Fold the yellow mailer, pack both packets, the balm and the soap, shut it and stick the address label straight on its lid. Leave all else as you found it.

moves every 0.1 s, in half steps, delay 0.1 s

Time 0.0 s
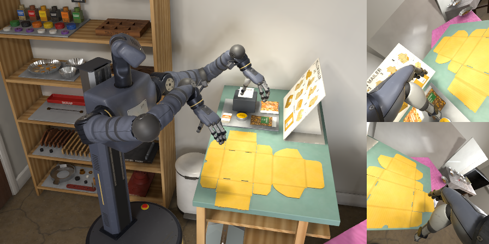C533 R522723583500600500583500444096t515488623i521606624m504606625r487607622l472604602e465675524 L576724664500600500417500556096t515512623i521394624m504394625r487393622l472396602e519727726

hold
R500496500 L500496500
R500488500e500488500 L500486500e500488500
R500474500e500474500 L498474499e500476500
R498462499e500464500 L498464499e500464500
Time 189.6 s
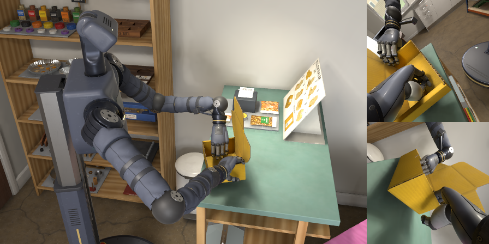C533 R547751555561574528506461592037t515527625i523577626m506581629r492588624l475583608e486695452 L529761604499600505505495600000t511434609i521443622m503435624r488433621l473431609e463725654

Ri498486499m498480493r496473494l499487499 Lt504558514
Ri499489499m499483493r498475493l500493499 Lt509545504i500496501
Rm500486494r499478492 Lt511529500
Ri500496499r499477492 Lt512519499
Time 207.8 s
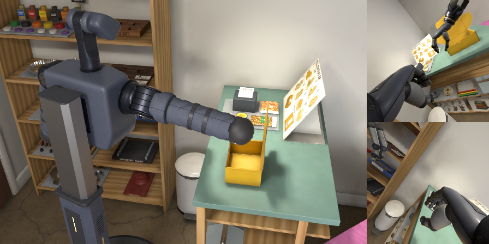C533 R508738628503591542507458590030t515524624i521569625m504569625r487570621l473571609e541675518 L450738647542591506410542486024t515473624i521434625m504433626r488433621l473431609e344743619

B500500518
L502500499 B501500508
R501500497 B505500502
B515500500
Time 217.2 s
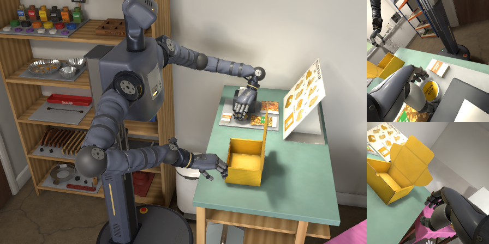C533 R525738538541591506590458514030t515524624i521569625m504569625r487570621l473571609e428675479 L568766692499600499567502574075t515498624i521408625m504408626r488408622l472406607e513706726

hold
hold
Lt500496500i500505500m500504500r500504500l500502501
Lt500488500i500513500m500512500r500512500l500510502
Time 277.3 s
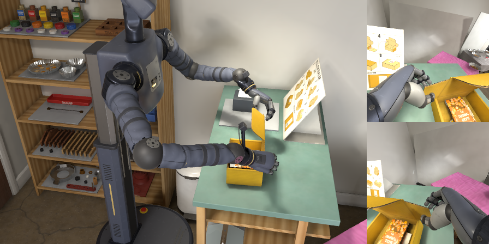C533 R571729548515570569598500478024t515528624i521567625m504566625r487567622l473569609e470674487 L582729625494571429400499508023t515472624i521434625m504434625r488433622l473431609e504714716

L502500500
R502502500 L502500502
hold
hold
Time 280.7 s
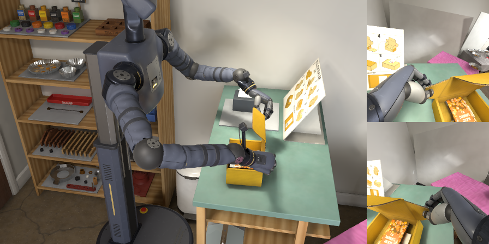C533 R571730548515571569598500478000t515540624i520553625m503554625r487549622l472551610e470674487 L583729625494571430400499508000t516462624i522449626m504448625r488451622l472451610e504714716

R480502509500522500500 L478500499500474500500
R478502509500528500500 L474502497500470500500
R475502511500536500500 L472502495500466500500
R475502513500538500500 L472502493500464500500
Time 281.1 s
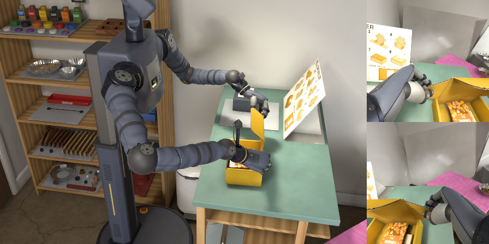C533 R568730549526571565593501462000t514540624i520553624m503554625r487549622l472551610e465680486 L579730625507571430400500490000t516462624i522449625m504447625r488451622l472451610e498720713

R479502517502538498500i500494498m501493497 L474502489498462500500
R481502519502538498500 L477502487498462500500m500503499r500504498e465542438
R483502523502536500500 L477502485498462502500e471538435
R485502527500536500500 L477502481498462502500
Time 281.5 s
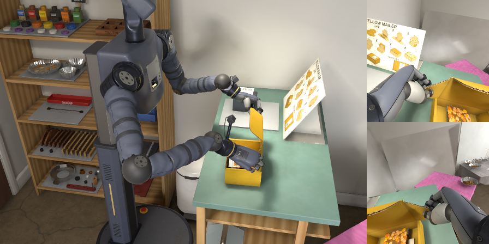C533 R564730550544571555578500438000t514541624i521553625m503555626r487549622l472551610e460691489 L574730625526571434407500464000t515462624i522449626m504447625r487451622l472451610e489730702

R483502531500536500500 L477504479500462500500i498509496
R478506535500536502500 L471506475500464500500
R476508541502536502500e536550552 L465508468500464502500e477518429
R482508547502536500500e545552562 L470508461500464502500e499510436
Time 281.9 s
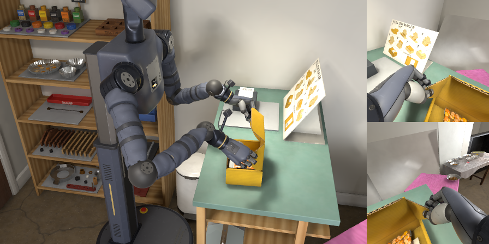C533 R560730555558571541558500419000t515540624i521554625m503554625r487549622l472551610e464701496 L570730621543571444420500439000t516461624i521448626m504448625r487453621l472451610e482736686

R492506550500536500500e551552572 L478508455500464500500e515504437
R496508552500534502500e551548578 L482510455500466500500e519500439
R494510548500530500500i500493498m501496498e541540574 L482512457498470500500t499488496m501500500e509500440
R484520533502518496500 L475522471496484498500
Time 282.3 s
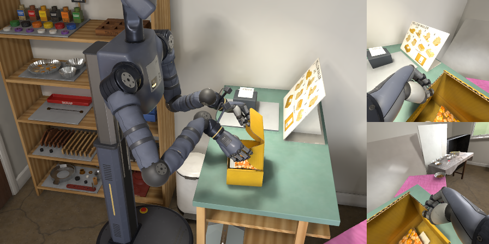C533 R558731563567570525534500406000t516540624i521555625m504551624r487549622l472551610e473711510 L565730614557570457440500420000t517461624i520445626m504449624r487454621l472451610e483738673

R475530519504504492500 L471532485494496494500t497488496
R469538511505498488500t497513495i499492497m500499499 L468540495492502490500m500502499
R472544507505498484500 L472546499491504486500e473500555
R474546505505496482500 L476550501489504485500e491496566
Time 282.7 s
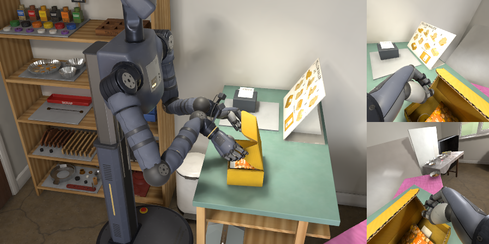C533 R553735567574564520526500403000t517539625i521557626m504551624r487549622l472551610e471717515 L559734612565565460447500415001t517462624i520444627m505449625r487454621l473451610e478738672

R478546505505496484500 L480548503489504485500e489494558
R486532503504496490500e466514498 L488534499
hold
L500508496500504502500
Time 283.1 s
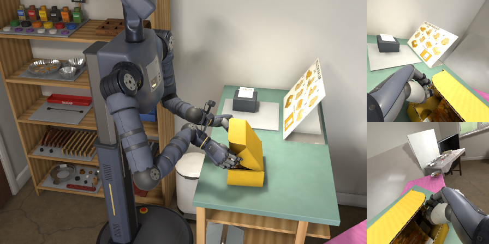C533 R549742568581554522526500404000t516540624i521557626m504553625r487549622l472551610e463720514 L555742613571554456447500415001t516462624i521444626m504449625r487454621l473451610e475738683

hold
R502504504t499509497i500493498 L500506496t497487495
R506500496500490504500t500504499i500497499m500499500 L502502496
R513496487500484506500t500499500i500501500m500501500r500501500l500501500 L502500496502504504500
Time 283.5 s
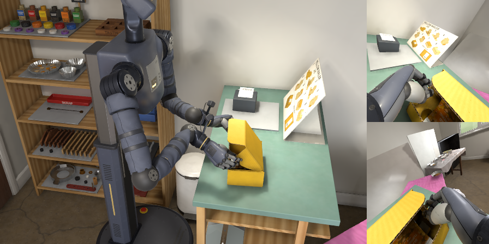C533 R549742567581554522526500404000t515540624i521557626m504553625r487549622l472551610e462720514 L555742613571554455447500415001t516462624i521444626m504449625r488454621l473451610e475738683

R509496482500484506500t500498500i500502500m500502500r500502500l500502500 L502500500502506506500
R499496484500486504500t500497500i500503500m500504500r500504500l500504500 L502502504500508504500
R481486481498490502500t500496500i500504500m500505500r500505500l500505500 L502502504500508502500t498488496i500514495
R465472474496494502500t500489500i500510499m500512500r500513500l499516500
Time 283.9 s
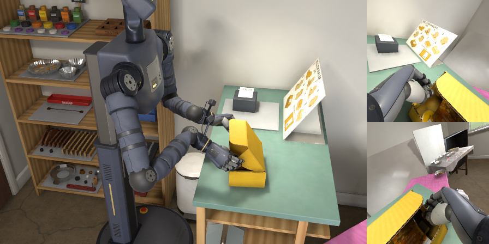C533 R550742564577556530536501407005t516537625i521560626m504555625r487551622l472553610e460716507 L555741613569556454444500417000t515462624i521445626m504448625r487454621l473451610e475737684

R465468470492488504500t500482500i500517499m500516500r500523500l500521500 Li499512495
R477470467484476507500t500480499i500516499m500518500r500524500l500520500e478442445
R489474467479472511500i500510500m500514501l500513500e487432443 Lt498486495
R495476472479470511500t500493500l501509499
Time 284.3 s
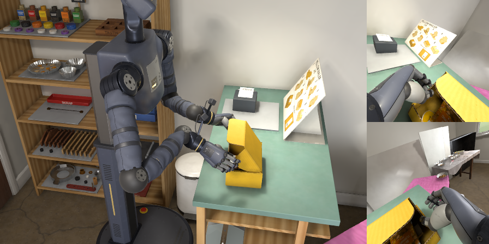C533 R543735559572561534546495411038t515521625i521576625m504571625r487573622l472573610e454707497 L555741614568556453443500418000t515463624i521447626m504449624r488454621l473451610e476737685

R495476474479470511500m500503500
R493476476479470511500
R497476480479470511500t500501500
R499478484479470511500
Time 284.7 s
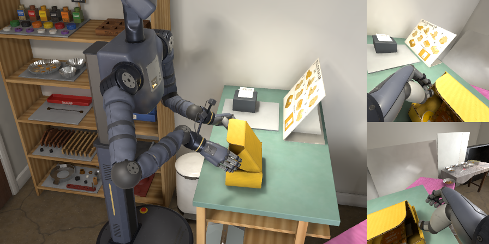C533 R541731553558572538565487425051t515514625i521580626m504579625r487580622l473582609e451693488 L555741614568556453443500418000t515463624i521446626m504449624r488454621l473451610e476737685

R502478492480472509500
R506478498480472509500
R510478506479470511500
R511480513479470511500
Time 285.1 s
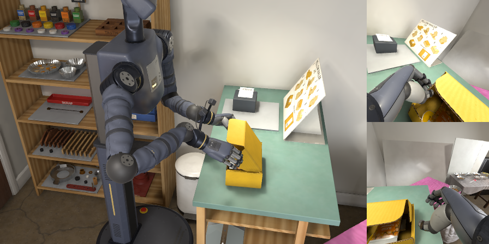C533 R541726551544582537581482444050t515514624i521579626m504579625r487580622l473582609e450684484 L555741614568556453443500418000t515463624i521446626m504449624r488454621l473451610e476737685

R511480517479470511500
R511480519477470511500e534472498
R513480519478472509500
R513482519480472509500
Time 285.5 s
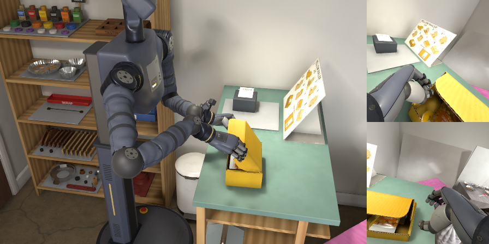C533 R543722554529590532593483466050t515514624i521579626m504579625r487580622l473582609e456678483 L555741614568556453443500418000t515463624i521446626m504449624r488454621l473451610e476737685

R511482521479470511500
R511480519479470511500
R513480521479470511500
R513482521479472511500
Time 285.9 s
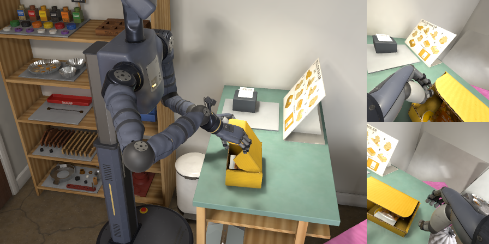C533 R544719557517596523598486487050t515514624i521579626m504579625r487580622l473582609e464674484 L555741614568556453443500418000t515463624i521446626m504449624r487454621l473451610e476737685

R513482525479472511500
R513482529480470509500 Lt500486495i499512496m500501500
R514484543480472509500e565472529
R515488561482474509500
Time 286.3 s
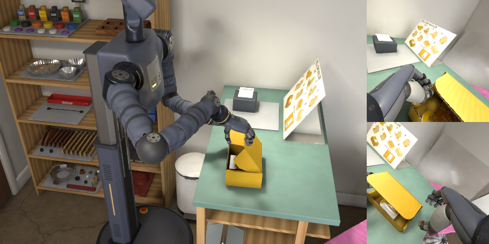C533 R547715562504600509599495513050t515514624i521579626m504579625r487580622l473582609e475669488 L555741614568556453443500418000t515462624i521446626m504449624r487454621l473451610e476737685

R514496581488482507500
R512504593
R512508597
R510510593
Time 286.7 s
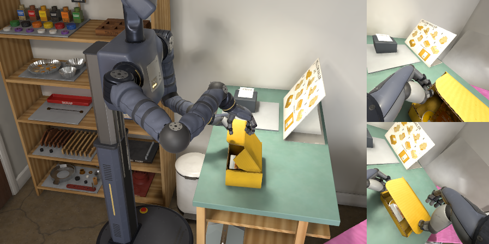C533 R550714578498600500596502526050t515514624i521580626m504579625r487580622l473582609e492667498 L555741614568556453443500418000t515463624i521447626m504449625r488454621l473451610e476737685

R507506560500500498500
R503502522
Re502490500
hold
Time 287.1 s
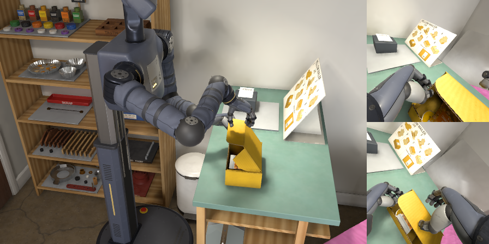C533 R552715592499600499596501526050t515514624i521579626m504579625r487580622l473582609e501669508 L555741614568556452443499418000t515463624i521447626m504449625r488454621l473451610e476737685

hold
R500512492503506486500
R501524484507510474500
R501530486507508476500
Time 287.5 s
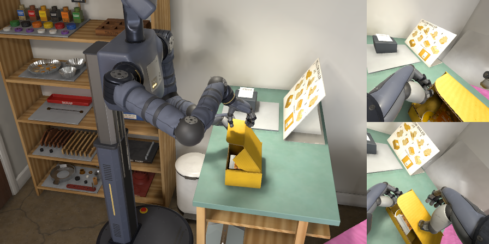C533 R552716591503600500597497525050t515514624i521579626m504579625r487580622l473582609e500669507 L555741614568556452443500418000t515463624i521447626m504449625r488454621l473451610e476737685

R502528492505504486500
R502520498 L500502500
hold
R502502500t499500500
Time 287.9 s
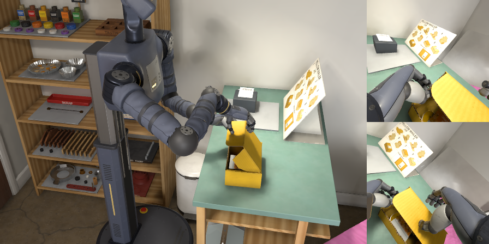C533 R552721589515599504597485521050t516514624i521579626m504579625r487580622l473582609e496676504 L555741614568556453443500418000t515462624i521446626m504449625r487454621l473451610e476737685

hold
Lt499490497i499510497m500501500
L500502500t500497499i500503499m500501500
Lt500501500i500499500m500499500r500499500l500499500
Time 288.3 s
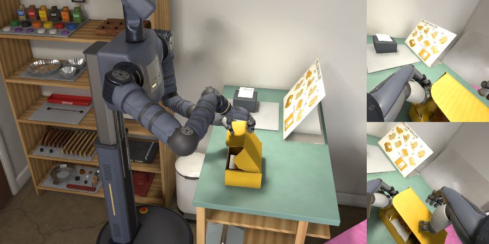C533 R552721589515599504597485521051t515514624i521579626m504579625r487580622l473582609e496676504 L555741614568556453443500418000t515463624i521446627m504449625r487454621l473451610e476737685

Lt500502500i500494501m500497500r500497500l500497500
Rt500501500 Lt500502500i500492501m500496500r500496500l500496500
Lt500503500i500495500m500495500r500495500l500495500
Lt500510499i500485498m500487500r500484501l499486500
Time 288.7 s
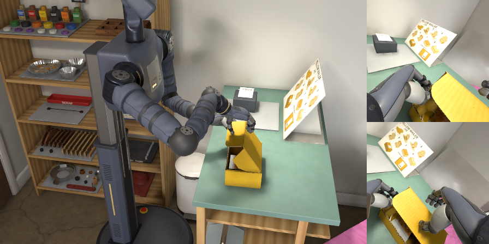C533 R552721589515599504597485521051t515514624i521579626m504579625r487580622l473582609e496676504 L555742614568556452443499418006t515466625i520445627m504446625r488451620l473448609e475737686

Lt500507500i500483498r500486501l498484500
Li500488497r500490500l500488500
Li501497499r500493500l501493500
L498496502i500502500
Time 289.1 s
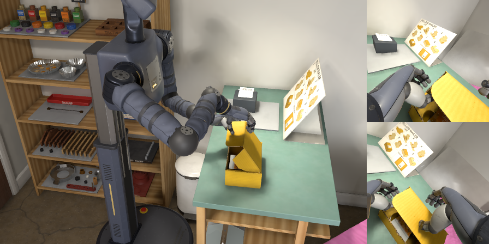C533 R552721589515599504597485521050t515514624i521579626m504579625r487580622l473582609e496676504 L555742614567556452443499418026t515473625i521430625m504434625r487437621l472433610e476737686

L483486515i500503501
L471474531504504500500
Rt499501500 L479478531512514501500
Rt499501500 L495488524520524501500e521482557
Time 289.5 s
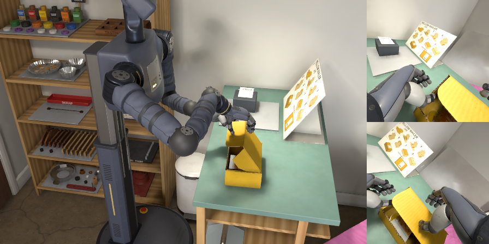C533 R552721589515599504597485521050t515514624i521579626m504579625r487580622l473582609e496676504 L551738618566557452440501420025t515473625i521433626m504434625r487433621l473431610e473736689

L509494516524528499500e535478558
L513498513524530499500
L514498511524530501500
L511498513526528501500
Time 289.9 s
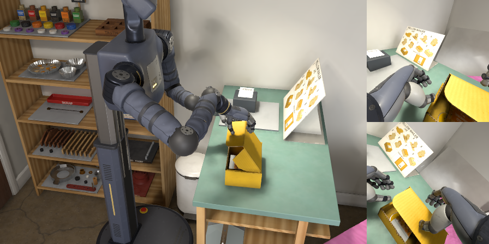C533 R553721589514599504597485521050t515515624i521579626m504579625r487580622l473582609e496676504 L552738621556566450425514435025t515473625i521433626m504434625r487433621l473431610e479732701

L511498513526528501500
L512498511524530501500
L512498511524530501500
L512498511524528501500e540460542
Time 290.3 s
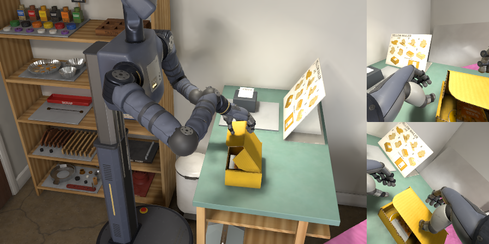C533 R552721589515599504597485521049t515515624i521579626m504579625r487580622l473582609e496676504 L554738623546575452414523454025t515473625i521433626m504434625r487433621l473430610e487726710

Rt501500500 L512498511524528501500e542458538
Rt501499500 L512500511526530501500
L510500510526530501500
L510498510524528501500
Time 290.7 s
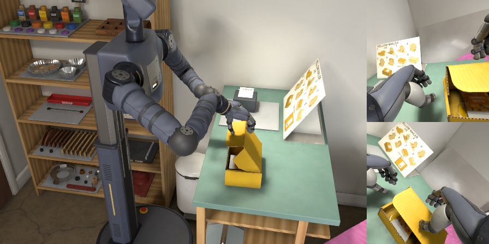C533 R552721589515599504597485521050t515515624i521579626m504579625r487580622l473582609e496676504 L557738626534585459406529482025t515473625i521433626m504434625r487433621l473430610e495717719

L512498511524528501500
L512498509524530501500
L510498508524530501500
L510500508524528501500
